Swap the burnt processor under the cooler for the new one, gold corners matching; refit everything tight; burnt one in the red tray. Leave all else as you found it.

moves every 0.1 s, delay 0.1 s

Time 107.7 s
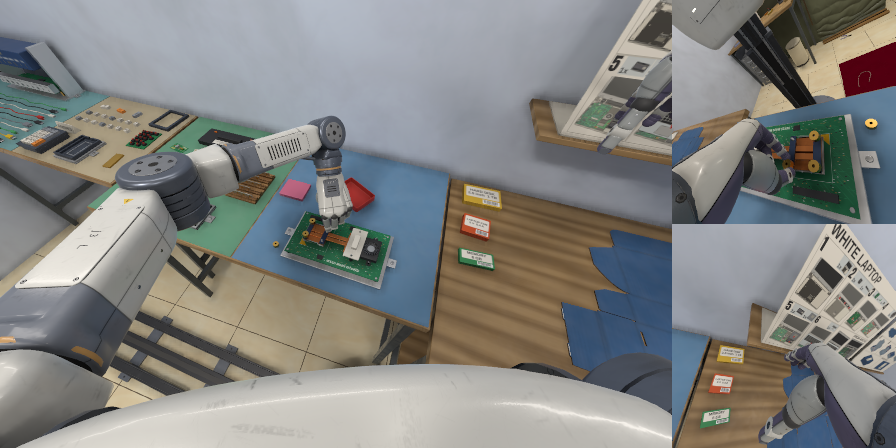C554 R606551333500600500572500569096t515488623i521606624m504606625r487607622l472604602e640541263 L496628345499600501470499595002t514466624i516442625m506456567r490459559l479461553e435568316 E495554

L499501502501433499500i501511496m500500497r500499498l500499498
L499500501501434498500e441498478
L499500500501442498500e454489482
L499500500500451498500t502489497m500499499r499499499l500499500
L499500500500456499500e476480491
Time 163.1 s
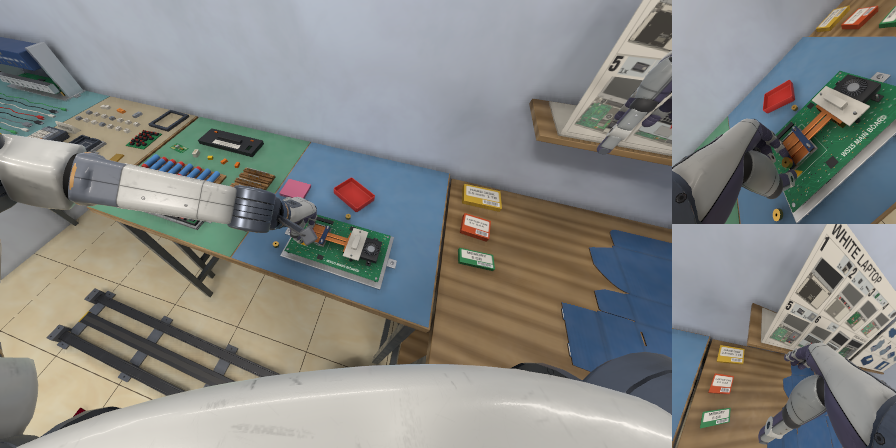C554 R606552333500600500572500569096t515488623i521606624m504606625r487607622l472604602e640540263 L482628338499600500441499419010t515471624i515435625m507456574r490459566l479461560e396541302 E495554

L500499502500517499500
L500500501499509499500
L500500501500507500500
L500500500500507500500
L500500500500507500500
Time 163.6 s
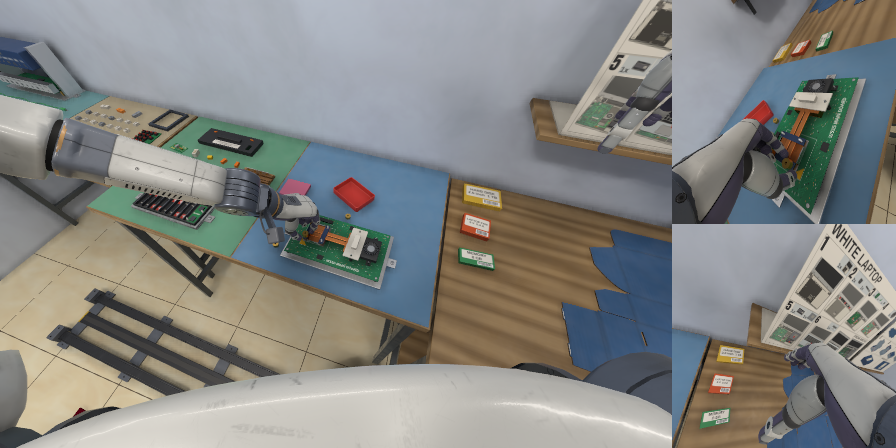C554 R606551333500600500573500569096t515488623i521606624m504606625r487607622l472604602e640540263 L482628338500600500416500445010t515471624i515435626m507456574r490459566l479461560e401528302 E495554

L500500500500507500500
L500500500499507501500e519482504
L499500499499508500500e515487503
L501500501500507500500
L502501501501507500500
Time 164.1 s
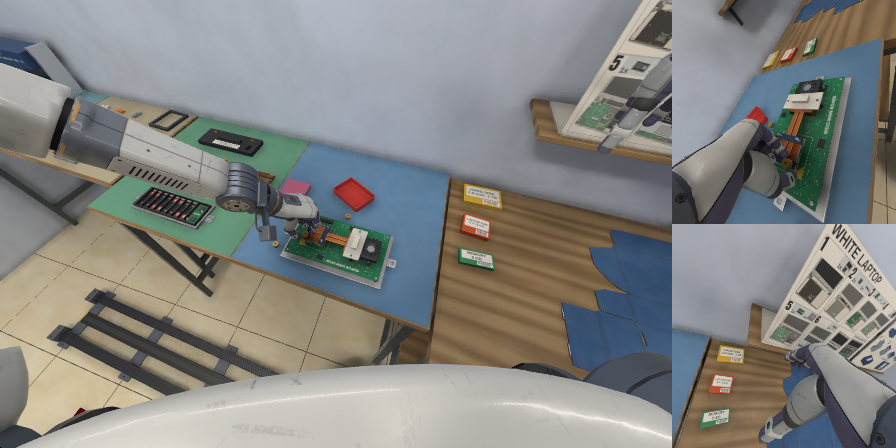C554 R605552333500600500572500569096t515488623i521606624m504606625r487607622l472604602e640540263 L482628338499600499410499456010t515471624i515435626m507456574r490459566l479461560e409521304 E495554

L500501500500507500500e470535495
L498500500500508500500
L497499501500508500500e476529493
L500499500500508500500
L500500500500507500500e488521496
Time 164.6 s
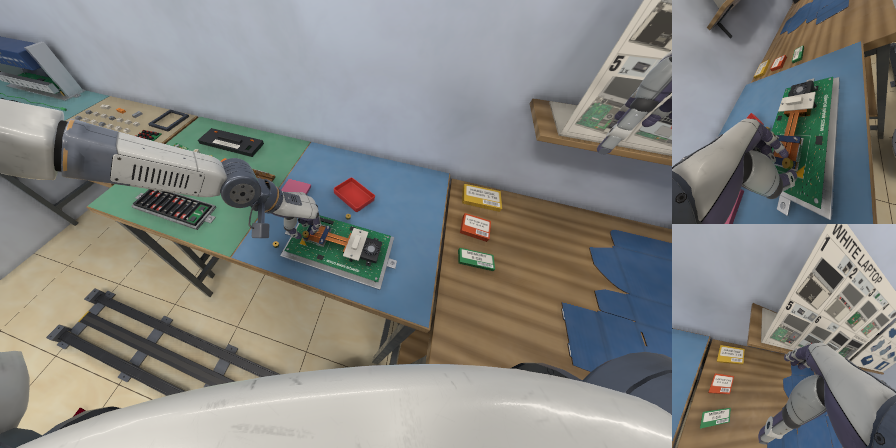C554 R606552333500600500572500569096t515488623i521606624m504606625r487607622l472604602e640540263 L482628338499600500405500468010t515471624i515435626m507456574r490459566l479461560e399533302 E495554

L501501500500508500500
L499501500500519500500
L499501500500532500500
L499500500500541500500
L501500500500549500500
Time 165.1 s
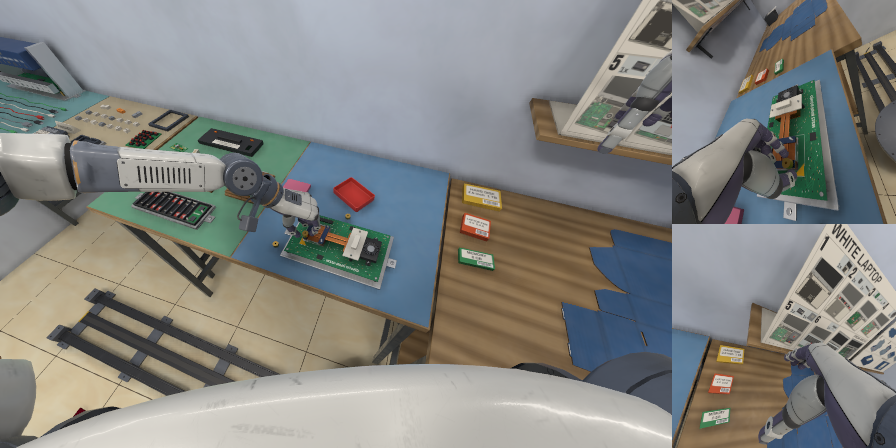C554 R606551333500600500572500569096t515488623i521606624m504606625r487607622l472604602e640540263 L482628338499600500400499495010t515471624i515435626m507456574r490459566l479461560e394547301 E495554

L501500500500558500500e534523521
L501501500500565500500
L501500500500566500500e553506526
L500500500500566501500
L500500500500567502500e557496520
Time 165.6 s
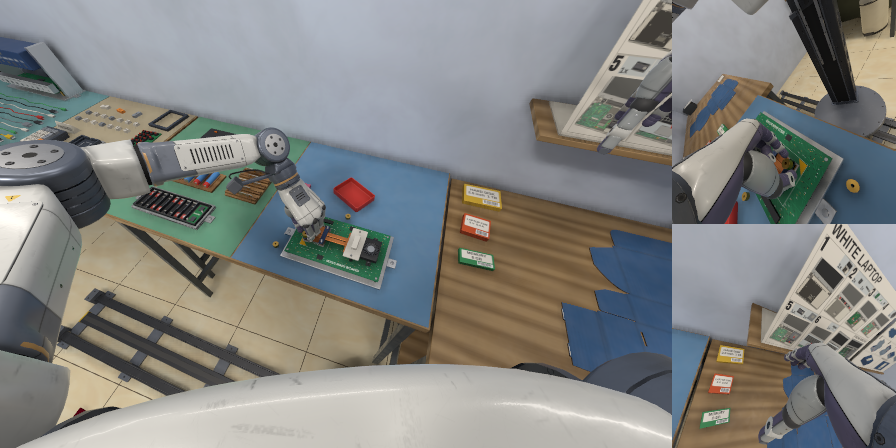C554 R606552333500600500573500569096t515488623i521606624m504606625r487607622l472604602e640540263 L482628338501600501439500579010t515471624i515435626m507456574r490459566l479461560e410558310 E495554

L500500500500566502500
L500500500501566502500e547490512
L499500501501566501500
L499500501501565501500t500497501i501505500e528485505
L499500501501547501500t500496501i501507500
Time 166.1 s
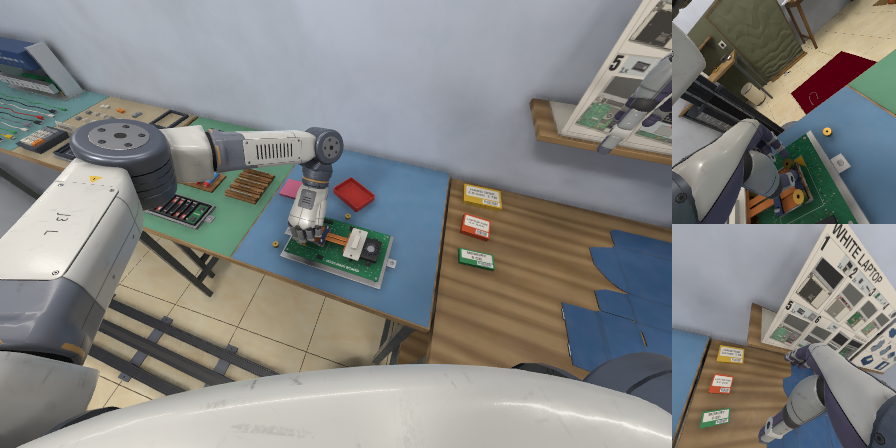C554 R606552333500600500573500569096t515488623i521606624m504606625r487607622l472604602e640540263 L482628338501600500544500590010t515471624i515435626m507456574r490459566l479461560e433555317 E495554

L500500501501522502500t500495500i501507500
L499500501t500494500i501507500
Lt500496499i500504499
Lt500492498i501508497m500500499r500500499l500499499
Lt501488496i502512495m500500497r500500497l501500497
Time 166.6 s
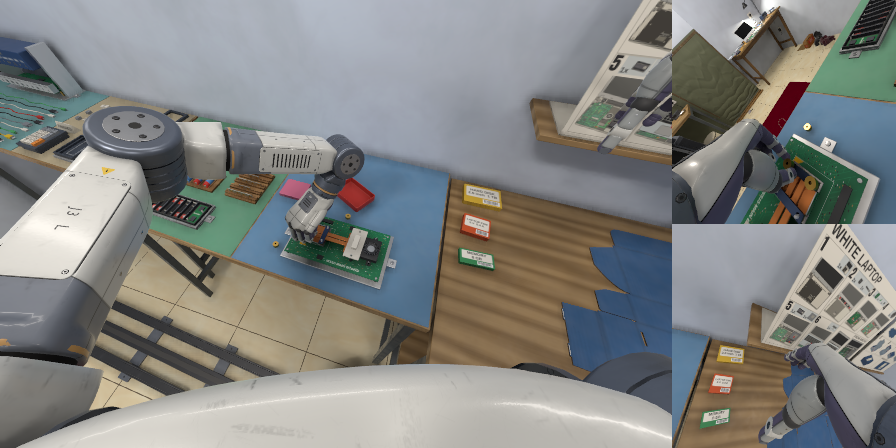C554 R606551333500600500572500569096t515488623i521606624m504606625r487607622l472604602e640540263 L482628338500600500577500564004t515468625i516441627m507456574r490459566l479461560e437552318 E495554

Lt501487495i502513495l501500497
L500500500500498500500m500500497r500500497l501500497
L500500500500480500500t502488496m500500497r500500497l501500497
L500500500500456499500i502512496m500500497e486507498
L499500501500440499500m500500497r500500497l500500498
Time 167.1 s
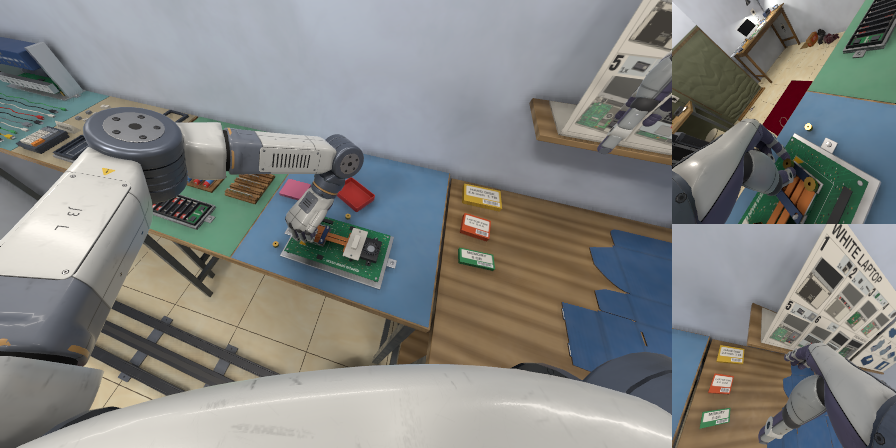C554 R606551333500600500572500569096t515488623i521606624m504606625r487607622l472604602e640540263 L482628338499600500571500571002t514467624i516442626m507456570r490459561l479461556e437553318 E495554

L499500501500435499500
L499500500500434500500m500500497r499499497l500499498e457509490
L499500500500434500500
L499500500500434500500t504488497m500500497l500499498e445500481
L499500501501434499500
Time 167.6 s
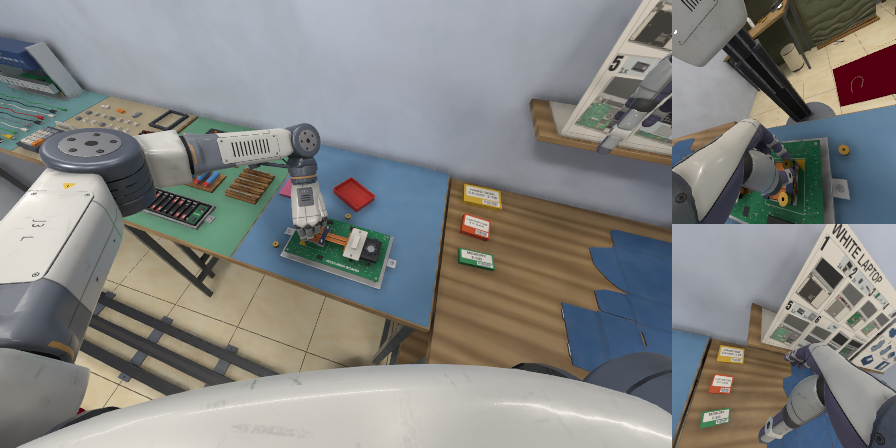C554 R606552333500600500572500569096t515488623i521606624m504606625r487607622l472604602e640540263 L482628338499600500473499596002t513467624i516442626m507456566r490459558l479460553e420558314 E495554

L499500501501434499500m500499498r500499499l500499499e444491473
L498500500501434499500
L498499500501442499500e462479477
L499499500501451498500t504490497r500499499l500499500
L500500500501457499500e490462492
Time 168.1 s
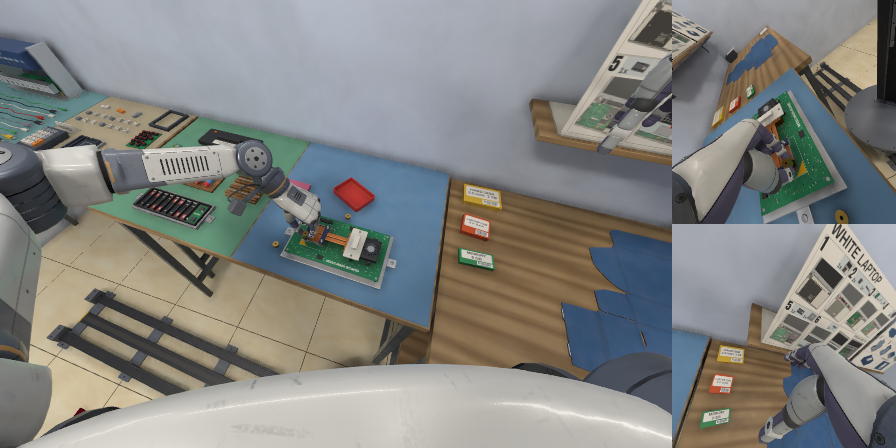C554 R606552333500600500572500569096t515488623i521606624m504606625r487607622l472604602e640540263 L482628338499600500402499520002t514465624i516441626m507455563r490458556l478459551e397554303 E495554

L500500499501464499500e504452499
L500499499500472500500
L499499499500478500500e516462504
L499500498500480500500e507481501
L500500497500481499500
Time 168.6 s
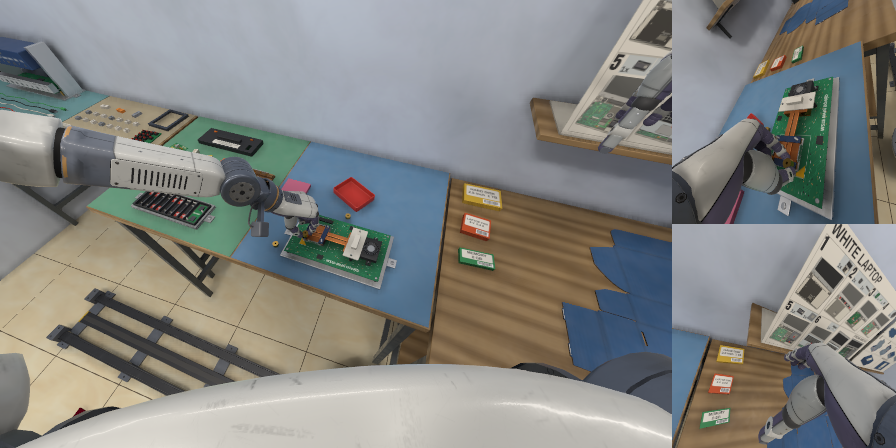C554 R606551333500600500573500569096t515488623i521606624m504606625r487607622l472604602e640540263 L482628338499600500407499464003t515466624i516441626m507455563r490457556l478458551e398534302 E495554

L500500498500480500500e484526494
L499500499500478500500
L499500499500469500500
L499500499500459500500
L500500499500449500500e508535507
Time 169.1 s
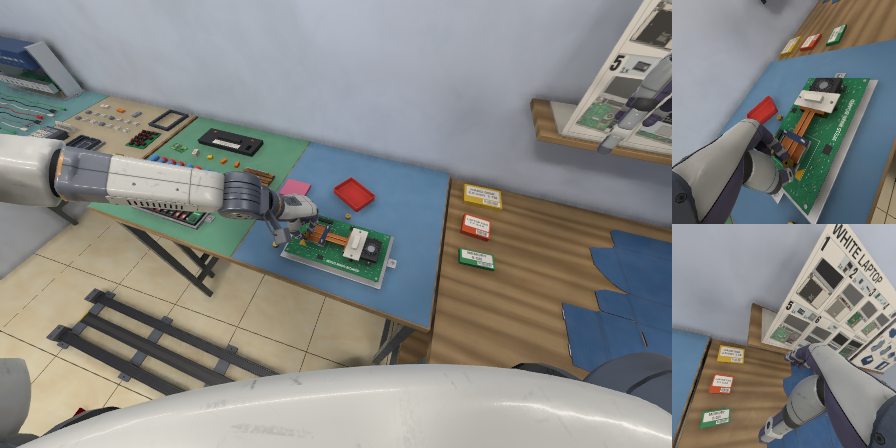C554 R606552333500600500572500569096t515488623i521606624m504606625r487607622l472604602e640540263 L482628338500600500426500432002t515466624i516441626m507455563r490457556l478458551e393543299 E495554

L500500500500442500500
L500500500500436500500e538527524
L500500499500434501500e547526526
L500500499500434501500e554523525
L500500499500434501500e557513523
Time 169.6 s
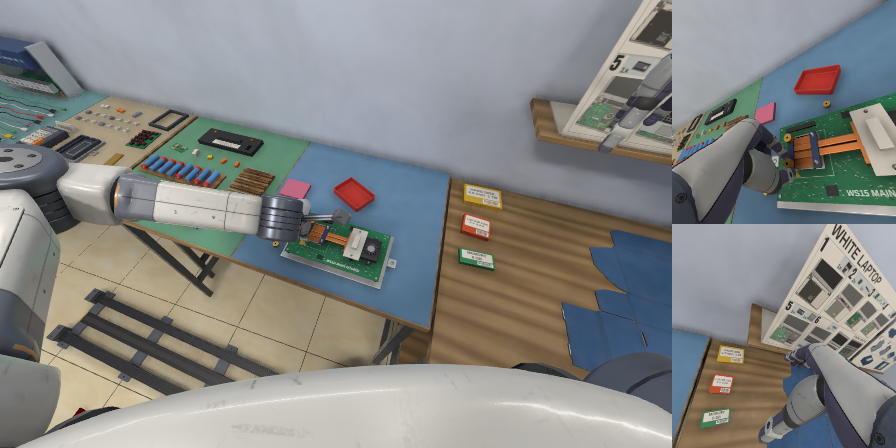C554 R606552333500600500572500569096t515488623i521606624m504606625r487607622l472604602e640540263 L482628338501600500515500401003t515466624i516442626m507455563r490457556l478458551e404559307 E495554

L500500499499433501500e556496521
L500500499499433501500e551486517
L500500499499443501500t502493498i501507497e542482512
L501499499499466501500t500499500i500501500
Lt500502500i500498500
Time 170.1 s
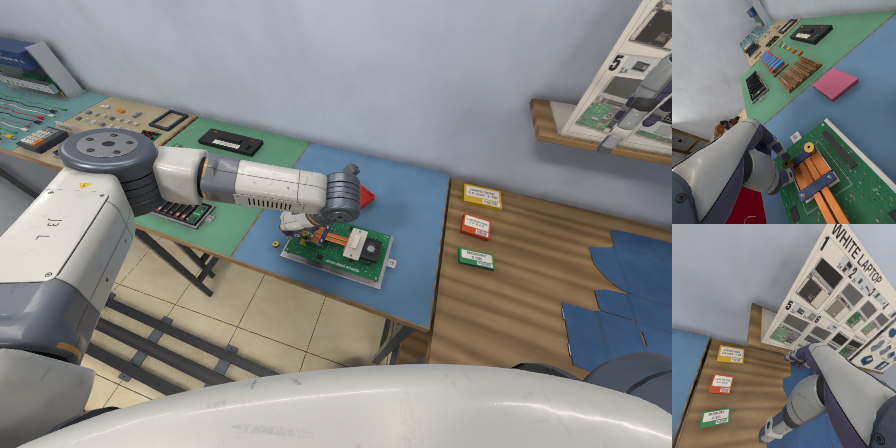C554 R606552333500600500573500569096t515488623i521606624m504606625r487607622l472604602e640540263 L482628338501600501594500467003t515467624i516442626m507455563r490457556l478458551e428557316 E495554

L500500499t501504500i500497500
Lt501506500i500494500m500500502r500501501l500501501
Lt500503500i499495500m500499504r500503503l500500503
Lm500501506r500502506l500501504
Lt500499500i500500499m500501504l501503504
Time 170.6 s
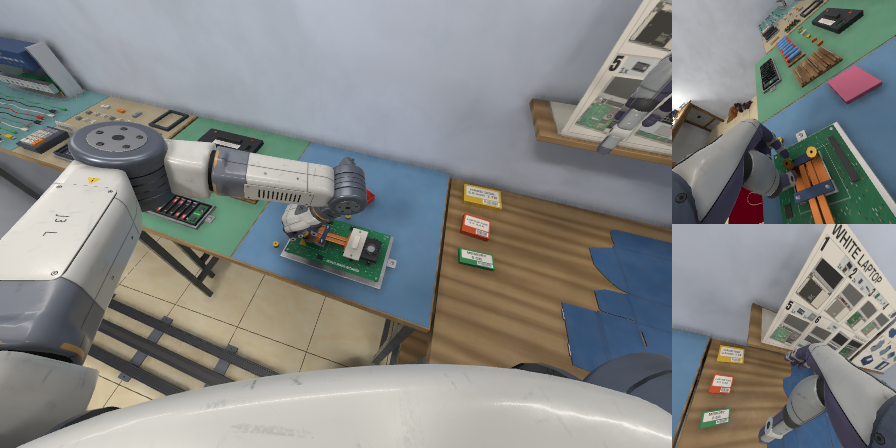C554 R606552333500600500572500569096t515488623i521606624m504606625r487607622l472604602e640540263 L482628338500600500597500477012t515472624i515435626m507455565r490459557l478459552e431556317 E495554

Lm499502505r500500503l501502504
Lr500500502l501501503
Lm500501504r500500502
Lm500500502r500500502l500500502
Lm500499502r500500502
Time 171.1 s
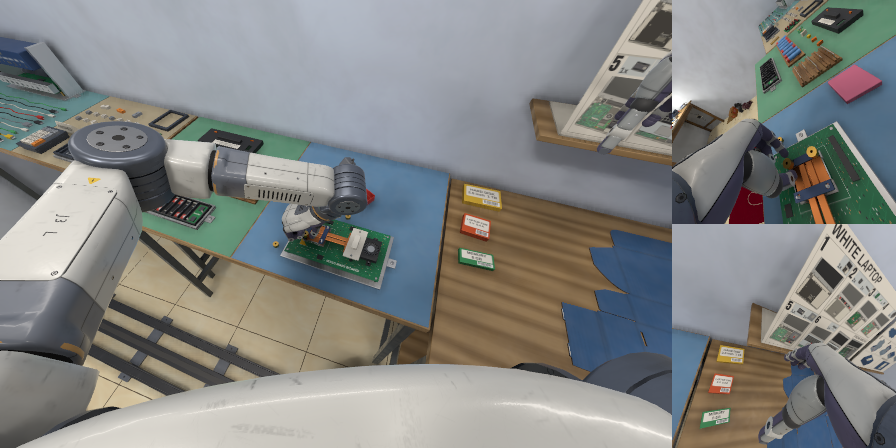C554 R606552333500600500573500569096t515488623i521606624m504606625r487607622l472604602e640540263 L482628338500600500597500477010t515471624i516435625m506457573r490460564l479461558e431556317 E495554

L500500500500501500500r500500502
L500500500500520500500e492490499
L500500501500544500500
L500499500500561500500e471472494
L499500499500564500500
L499499499500565500500e456474485
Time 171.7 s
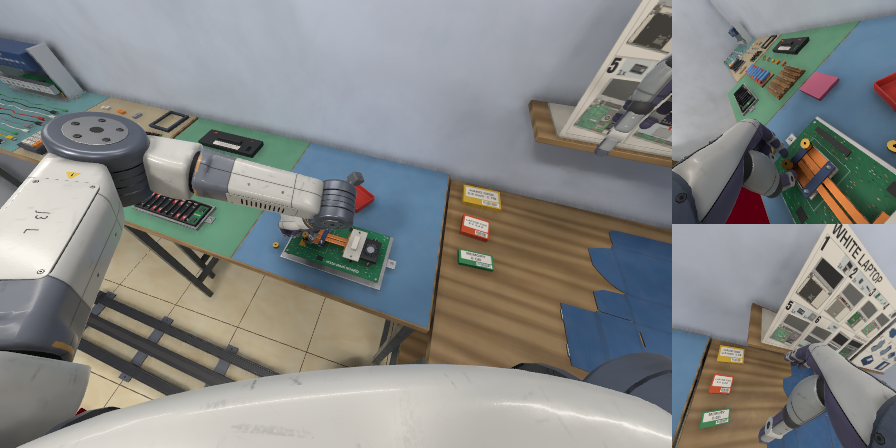C554 R605553333500600500572500569096t515488623i521606624m504606625r487607622l472604602e640541263 L482629338500600500575500434010t515471624i516435625m506456574r490460566l478461559e424551315 E495554

L500500500500566500500e454474481
L500499500500566500500
L500499500500565500500e459478476
L500500500500562499500
L500500500500557499500e489467486
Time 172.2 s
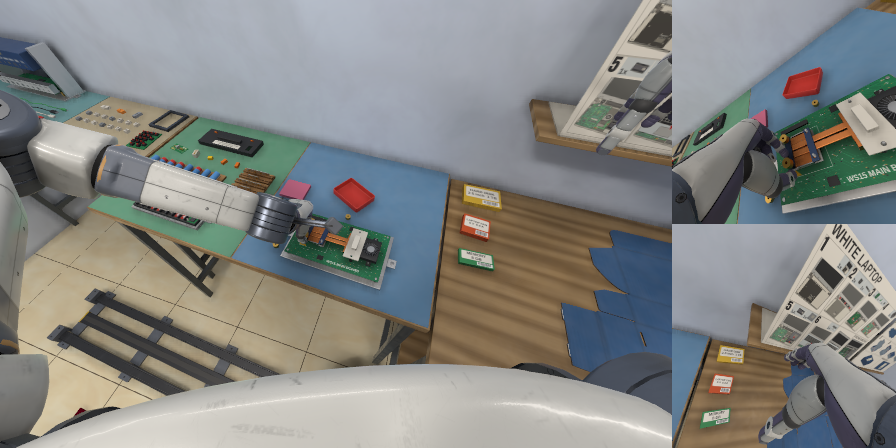C554 R606552333500600500572500569096t515488623i521606624m504606625r487607622l472604602e640540263 L482629338499600500475499403010t515471624i516435625m506456574r490460566l478461559e404539306 E495554

L500499501500548499500
L500499501500534499500e518465500
L501499502499522499500e518474502
L500500501499517500500
L500499501500513500500e520481503
